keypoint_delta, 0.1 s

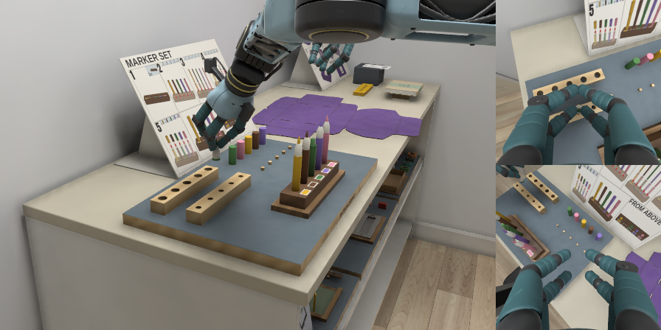R 186 207 1199, -51 84 -18, -32 0 95, 20, tips 19 -18 131, 19 18 131, -19 18 131, -19 -18 131. L -62 300 896, -39 84 39, 72 1 70, 0, tips 19 6 130, 19 -7 130, -19 -9 132, -19 11 132. Base. Camera 456, 1 37 93, 100 -3 0

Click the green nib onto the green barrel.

R500500500499500504502500496i500500500m500500500r500500500 L559472508524502513519502519t500498500i500503499m500507497r500493497 B500500500
